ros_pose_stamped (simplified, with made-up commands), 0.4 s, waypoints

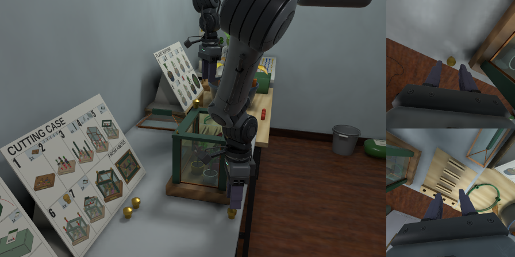R 328 -256 252, 0 0 -100, 54 -84 -1, 40. L 212 278 55, 0 0 -100, 17 -98 0, 42. Base. Camera 244 1056 571, 10 -92 -38, -99 -12 3
right_pose: {position: {x: 0.3279, y: -0.2563, z: 0.2520}, orientation: {x: -0.959, y: -0.283, z: 0.002, w: 0.002}}
right_gripper: {position: 0.0402}
left_pose: {position: {x: 0.2119, y: 0.2776, z: 0.0552}, orientation: {x: -0.996, y: -0.087, z: -0.001, w: 0.001}}
left_gripper: {position: 0.0417}
base: {forward: 0.0000, left: 0.0000, turn_left: 0.000}

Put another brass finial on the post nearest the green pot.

right_pose: {position: {x: 0.3280, y: -0.2562, z: 0.2522}, orientation: {x: -0.959, y: -0.283, z: 0.002, w: 0.002}}
left_pose: {position: {x: 0.2144, y: 0.2765, z: 0.0139}, orientation: {x: -0.996, y: -0.087, z: 0.002, w: -0.001}}
base: {forward: 0.0000, left: 0.0001, turn_left: 0.000}
